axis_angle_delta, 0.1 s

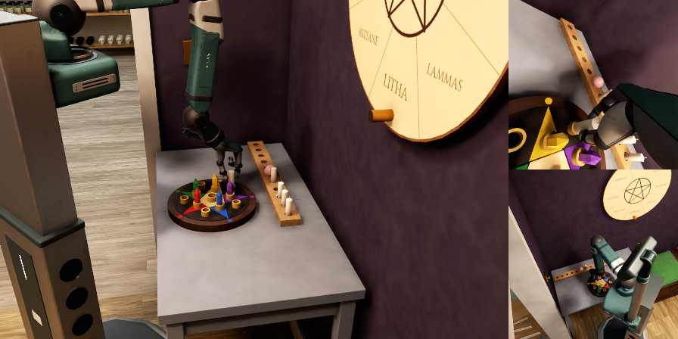R 442 -174 80, -7 -15 -99, 97 -22 -4, 13, tips 16 27 124, 16 65 126, 7 45 63. Base. Camera -519 -1061 782, 68 57 -46, 64 -77 1

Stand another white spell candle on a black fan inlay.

position: 0.0 0.0 0.0; gripper: 1.3; thumb: 0.0 -0.1 0.0; index: 0.0 0.1 0.0; middle: 0.0 -0.2 0.7
base: 0.0 0.0 0.0
